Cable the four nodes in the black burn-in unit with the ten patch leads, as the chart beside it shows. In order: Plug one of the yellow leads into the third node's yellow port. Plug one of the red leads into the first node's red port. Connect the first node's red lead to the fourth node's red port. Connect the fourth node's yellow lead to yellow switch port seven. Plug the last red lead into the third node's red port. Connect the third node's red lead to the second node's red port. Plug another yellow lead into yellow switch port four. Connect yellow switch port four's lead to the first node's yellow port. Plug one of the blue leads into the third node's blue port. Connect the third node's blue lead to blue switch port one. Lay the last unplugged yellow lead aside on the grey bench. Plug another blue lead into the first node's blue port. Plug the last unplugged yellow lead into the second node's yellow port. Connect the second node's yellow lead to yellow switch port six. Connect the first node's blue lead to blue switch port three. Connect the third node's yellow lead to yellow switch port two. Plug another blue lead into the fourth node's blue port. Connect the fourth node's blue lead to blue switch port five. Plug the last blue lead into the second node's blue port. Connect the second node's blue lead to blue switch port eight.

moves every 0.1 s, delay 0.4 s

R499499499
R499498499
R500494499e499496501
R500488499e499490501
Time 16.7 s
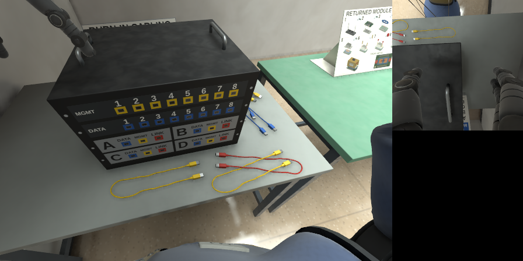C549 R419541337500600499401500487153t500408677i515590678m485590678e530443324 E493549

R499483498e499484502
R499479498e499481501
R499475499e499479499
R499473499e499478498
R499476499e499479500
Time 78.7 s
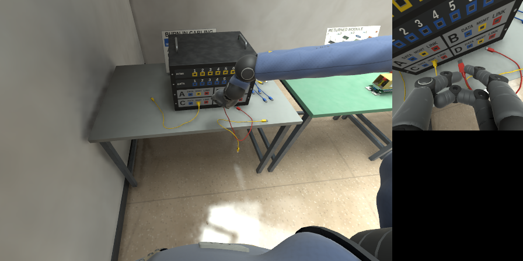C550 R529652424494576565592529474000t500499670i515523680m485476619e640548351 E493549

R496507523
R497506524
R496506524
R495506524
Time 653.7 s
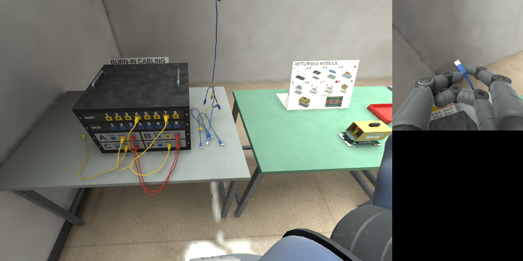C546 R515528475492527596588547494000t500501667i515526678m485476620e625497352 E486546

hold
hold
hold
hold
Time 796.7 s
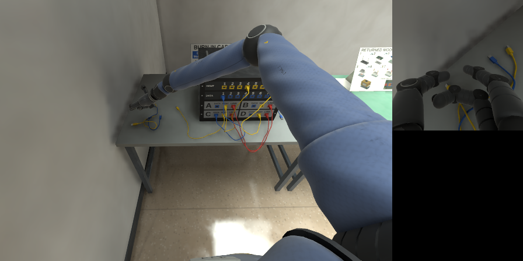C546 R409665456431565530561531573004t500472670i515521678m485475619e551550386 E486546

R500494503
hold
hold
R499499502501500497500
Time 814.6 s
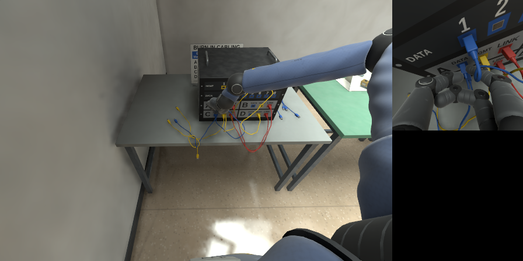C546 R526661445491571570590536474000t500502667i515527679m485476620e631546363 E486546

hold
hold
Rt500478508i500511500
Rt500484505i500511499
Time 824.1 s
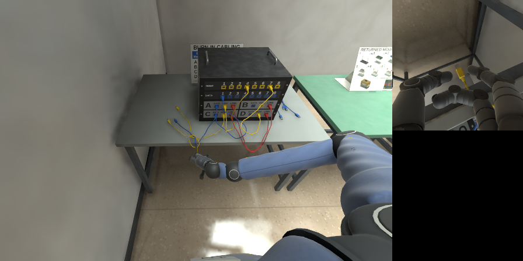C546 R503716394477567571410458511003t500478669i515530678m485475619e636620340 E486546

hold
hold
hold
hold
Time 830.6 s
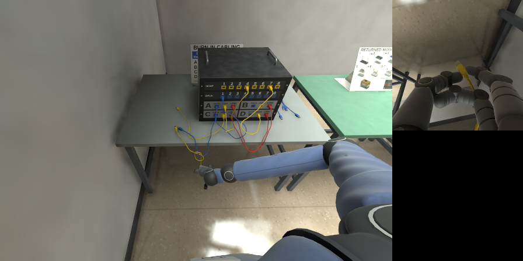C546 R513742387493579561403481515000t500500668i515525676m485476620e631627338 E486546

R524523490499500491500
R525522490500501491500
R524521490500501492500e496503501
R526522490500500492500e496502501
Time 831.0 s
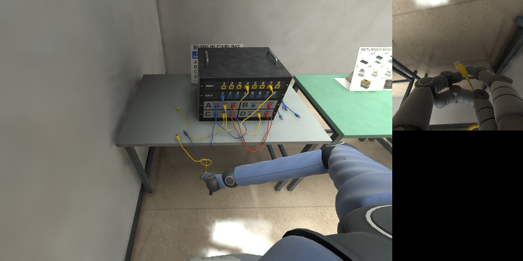C546 R523753382503581559402492516000t500500668i515525676m485476620e631630336 E486546

R526521492500500493500e498503499
R528520492500500493500e500503497
R528519493500500494500e501502497
R529518494500501494500e501502498
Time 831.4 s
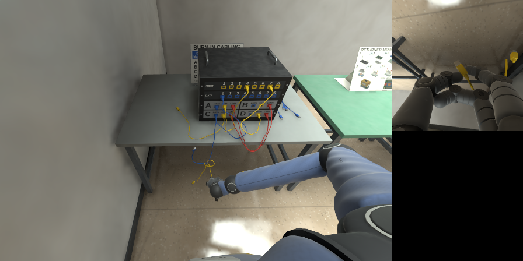C546 R535763378513580558401504516000t500500668i515525676m485476620e629632335 E486546

R530518494500501495500
R530516496500500495500
R530516496500500496500
R531517496500500496500
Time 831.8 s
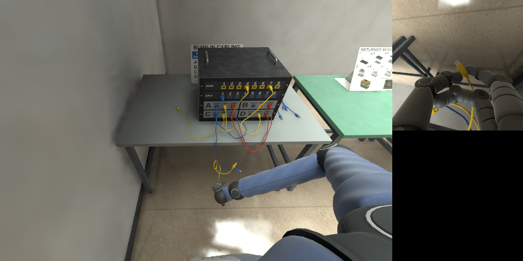C546 R546773375521578559402514516000t500500668i515525676m485476620e629633335 E486546

R531516495500500496500
R531516496500500496500
R531516496500500496500
R530515496500500496500
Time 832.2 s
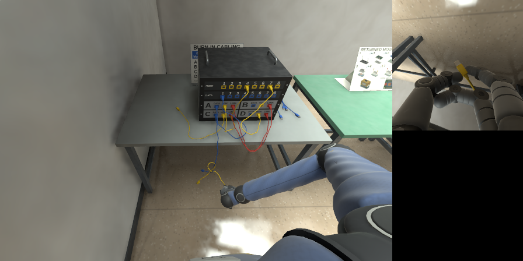C546 R560780373526577559404521516000t500500668i515525676m485476620e629633335 E486546

R527513496500500496500
R521510497500500497500e498503498
R512505498e498502499
Re500501499
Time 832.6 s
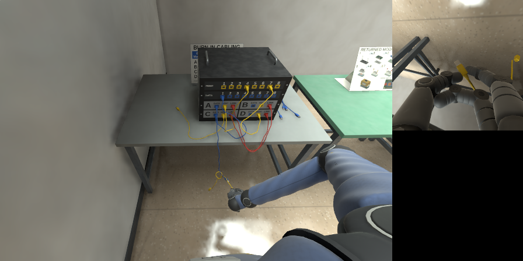C546 R573788372530575559405526516000t500500668i515525676m485476620e630633334 E486546

hold
hold
R500499500
hold
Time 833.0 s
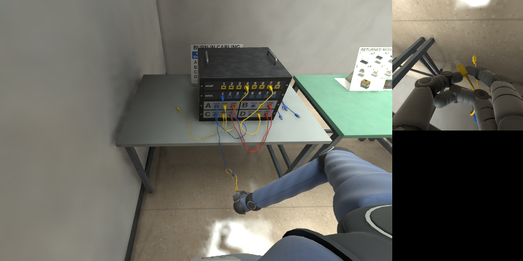C546 R582793371534574559406530516000t500500668i515525676m485476620e629634333 E486546

hold
hold
hold
hold
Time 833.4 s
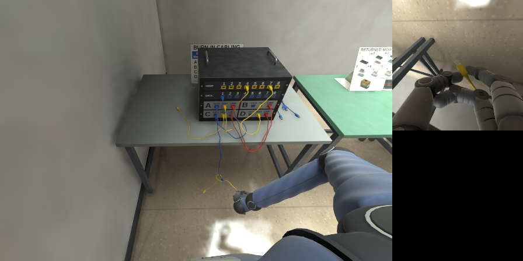C546 R583793371534574559406530516000t500500668i515525676m485476620e630634333 E486546

hold
hold
hold
hold
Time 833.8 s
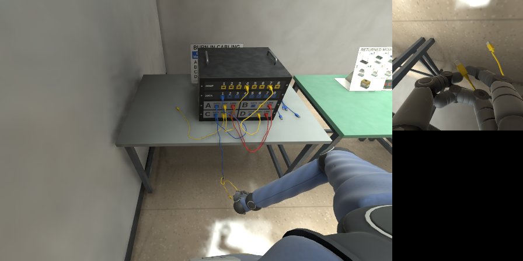C546 R583793371534574559406530516000t500500668i515525676m485476620e630634333 E486546

hold
hold
hold
hold
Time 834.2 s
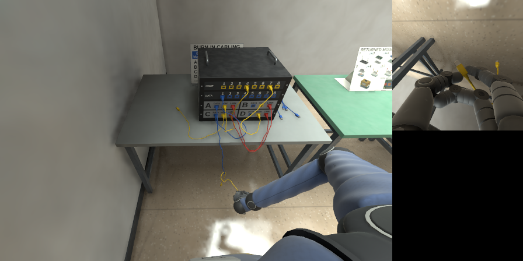C546 R583793371534574559406530516000t500500668i515525676m485476620e630634333 E486546

hold
hold
hold
hold
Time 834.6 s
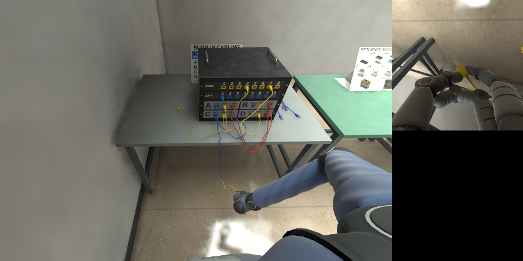C546 R583793371534574559406530516000t500500668i515525676m485476620e630634333 E486546

hold
hold
hold
hold
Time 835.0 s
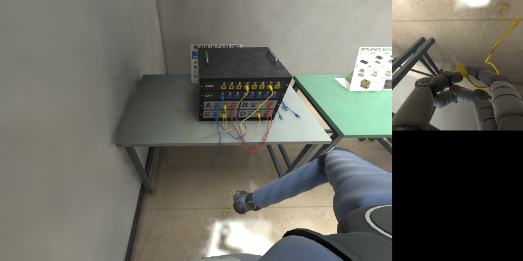C546 R583793371534574559406530516000t500500668i515525676m485476620e630634333 E486546

hold
hold
hold
hold
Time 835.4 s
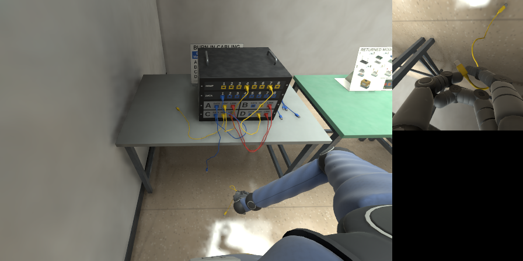C546 R583793371534574559406530516000t500500668i515525676m485476620e630634333 E486546

hold
hold
hold
hold
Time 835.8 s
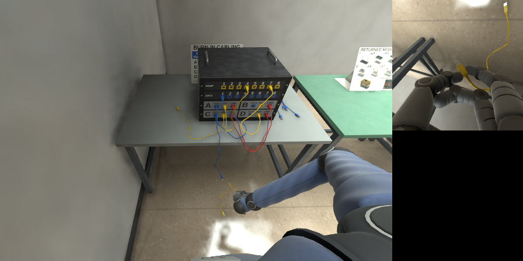C546 R583793371534574559406530516000t500500668i515525676m485476620e630634333 E486546

hold
hold
hold
hold
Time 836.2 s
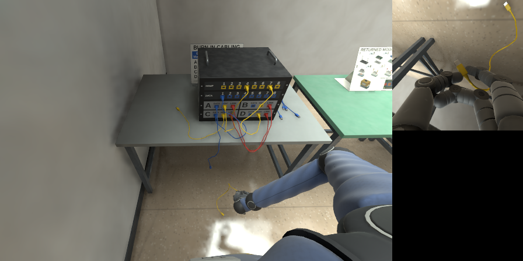C546 R583793371534574559406530516000t500500668i515525676m485476620e630634333 E486546

hold
R508504499
R517510499500500499500
R525515498
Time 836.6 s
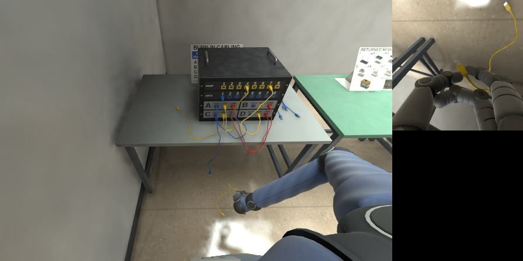C546 R583793371534574559406530516000t500500668i515525676m485476620e630634333 E486546

R528517498500500498500
R530518497
R529518497501500499500e497507496
R531518497501500499500e497508495
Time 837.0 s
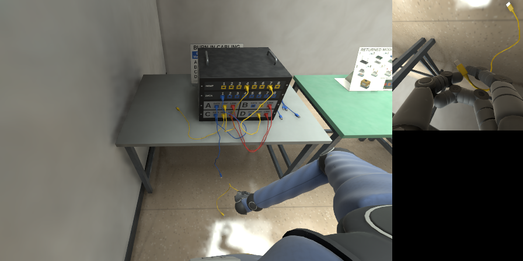C546 R586796371534574558406531516000t500500668i515525676m485476620e630635332 E486546

R530518498500500499500e497509493
R530518498500501499500e498510491
R529518498500500498500
R526515498
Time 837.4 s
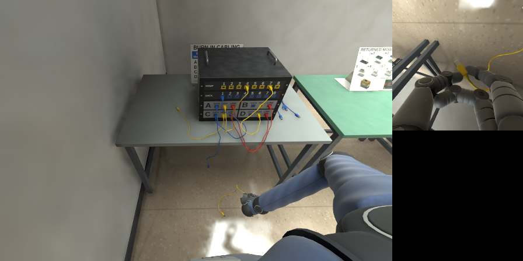C546 R598804370536573559407532516000t500500668i515525676m485476620e629638330 E486546

R521511498
R512506498
R503501499
hold
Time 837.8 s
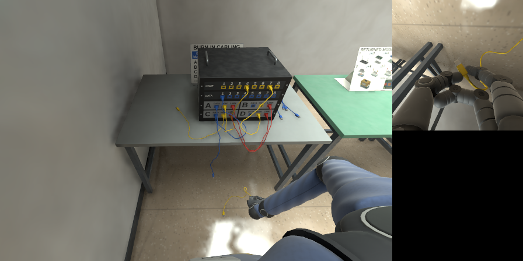C546 R611813370537572559408534517000t500500668i515525676m485476620e628642327 E486546

hold
hold
hold
R501498500
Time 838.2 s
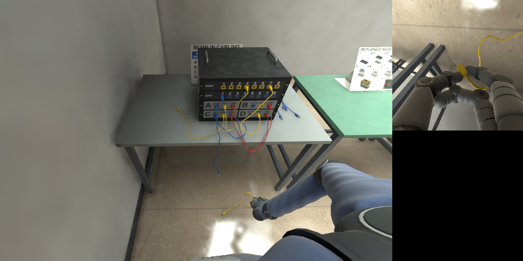C546 R617816369537572559408535516000t500500668i515525676m485476620e628644325 E486546

hold
hold
hold
hold
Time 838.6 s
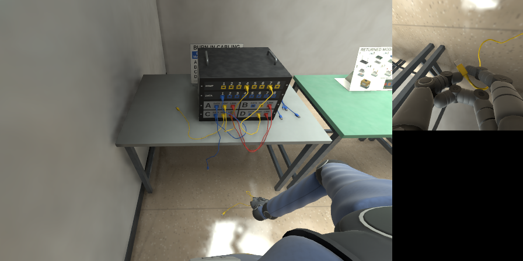C546 R617816369537572559408535516000t500500668i515525676m485476620e628644325 E486546

hold
hold
hold
hold
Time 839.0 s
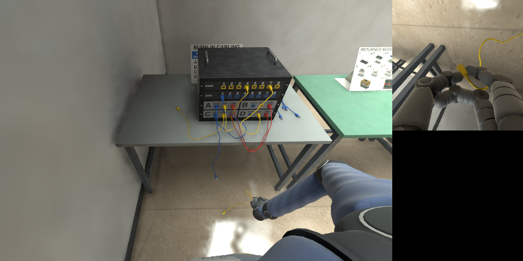C546 R617816369537572559408535516000t500500668i515525676m485476620e628643325 E486546

hold
hold
hold
hold
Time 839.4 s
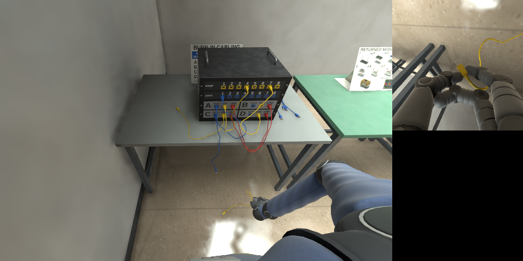C546 R617816369537572559408535516000t500500668i515525676m485476620e628643325 E486546

hold
hold
hold
hold
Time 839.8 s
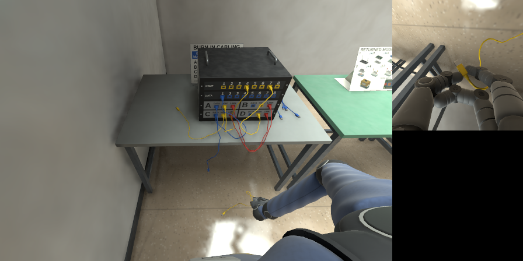C546 R617816369537572559408535516000t500500668i515525676m485476620e628643325 E486546

hold
hold
hold
hold
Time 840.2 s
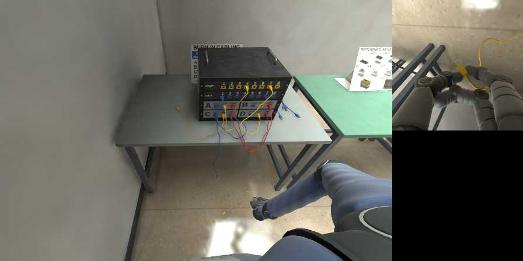C546 R617816369537572559408535516000t500500668i515525676m485476620e628643325 E486546

hold
hold
hold
hold
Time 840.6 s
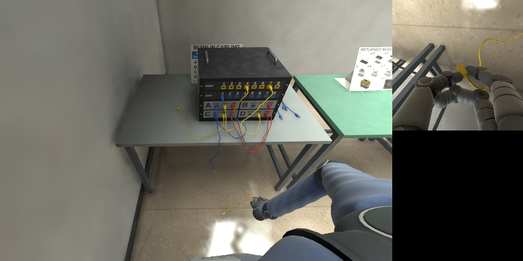C546 R617816369537572559408535516000t500500668i515525676m485476620e628643325 E486546

hold
hold
hold
hold
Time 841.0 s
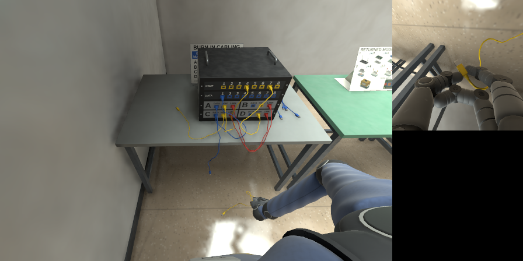C546 R617816369537572559408535516000t500500668i515525676m485476620e628643325 E486546

hold
hold
hold
hold
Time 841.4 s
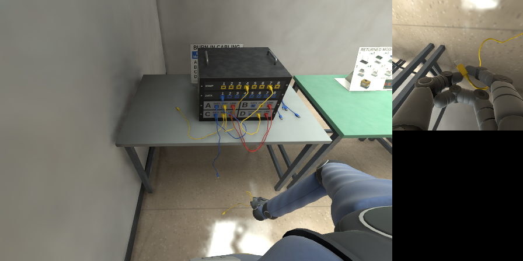C546 R617816369537572559408535516000t500500668i515525676m485476620e628643325 E486546

hold
hold
hold
hold
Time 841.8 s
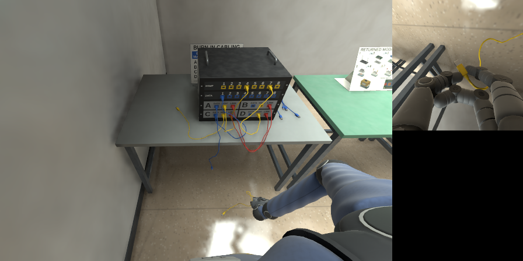C546 R617816369537572559408535516000t500500668i515525676m485476620e628643325 E486546

hold
hold
hold
hold
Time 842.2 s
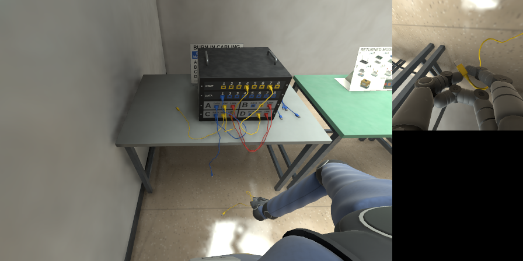C546 R617816369537572559408535516000t500500668i515525676m485476620e628643325 E486546

hold
hold
hold
hold
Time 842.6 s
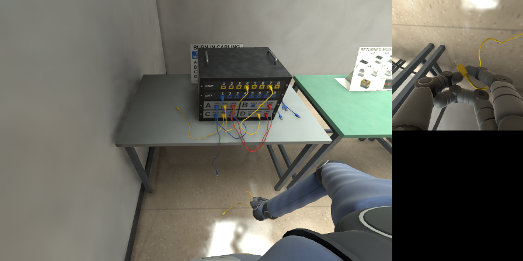C546 R617816369537572559408535516000t500500668i515525676m485476620e628643325 E486546

hold
hold
hold
hold
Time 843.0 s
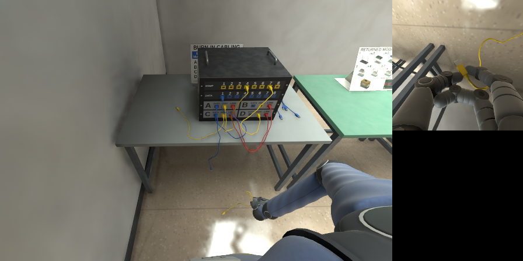C546 R617816369537572559408535516000t500500668i515525676m485476620e628643325 E486546

hold
hold
hold
hold
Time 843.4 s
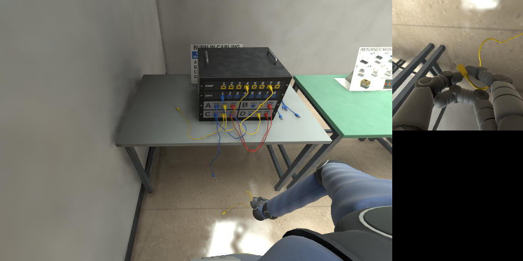C546 R617816369537572559408535516000t500500668i515525676m485476620e628643325 E486546

hold
hold
hold
hold
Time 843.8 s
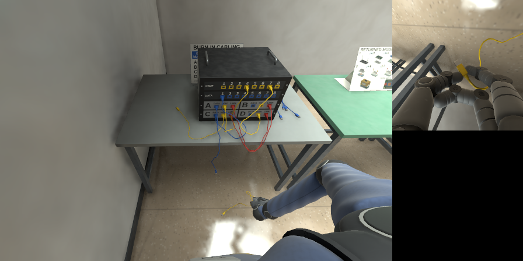C546 R617816369537572559408535516000t500500668i515525676m485476620e628643325 E486546

hold
hold
hold
hold
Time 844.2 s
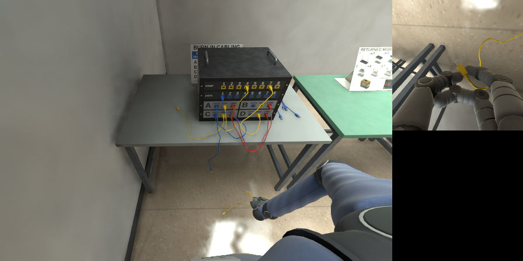C546 R617816369537572559408535516000t500500668i515525676m485476620e628643325 E486546

hold
hold
hold
hold
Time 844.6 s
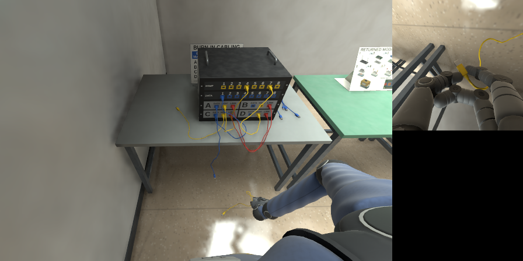C546 R617816369537572559408535516000t500500668i515525676m485476620e628643325 E486546

hold
hold
hold
hold
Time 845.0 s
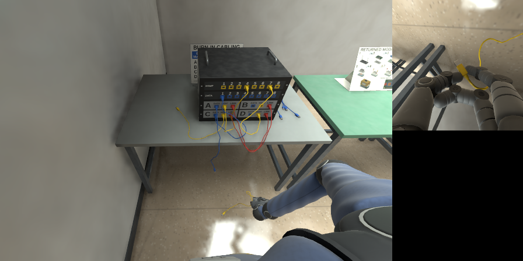C546 R617816369537572559408535516000t500500668i515525676m485476620e628643325 E486546

hold
hold
hold
hold
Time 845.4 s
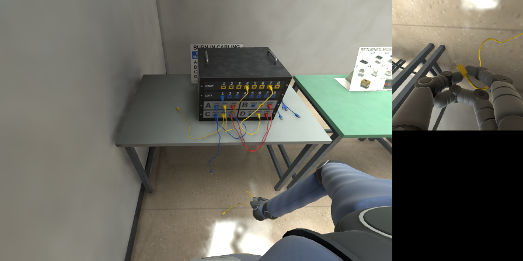C546 R617816369537572559408535516000t500500668i515525676m485476620e628643325 E486546

hold
hold
hold
hold
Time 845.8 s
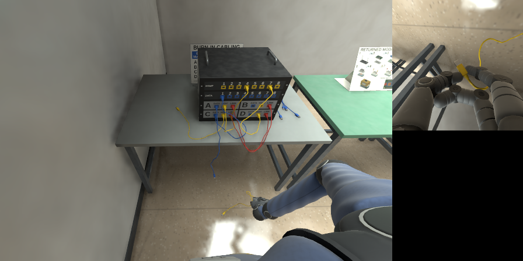C546 R617816369537572559408535516000t500500668i515525676m485476620e628643325 E486546

hold
hold
hold
hold
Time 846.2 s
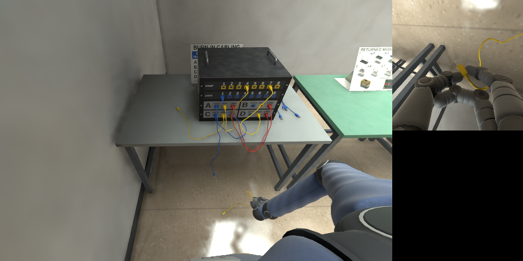C546 R617816369537572559408535516000t500500668i515525676m485476620e628643325 E486546

hold
hold
hold
hold
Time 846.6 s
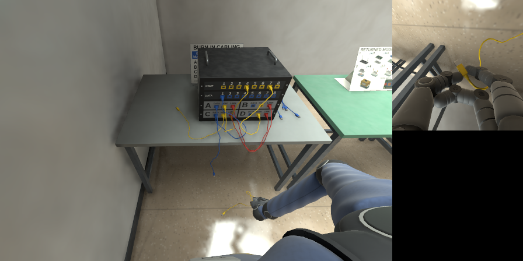C546 R617816369537572559408535516000t500500668i515525676m485476620e628643325 E486546

hold
R500493499
R500487498
R500480497
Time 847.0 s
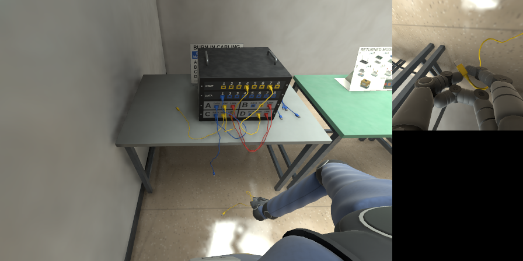C546 R617816369537572559408535516000t500500668i515525676m485476620e628643325 E486546

R499475497
R499472498e513480507
R500471499e514479507
R499469500499499500500e519477503
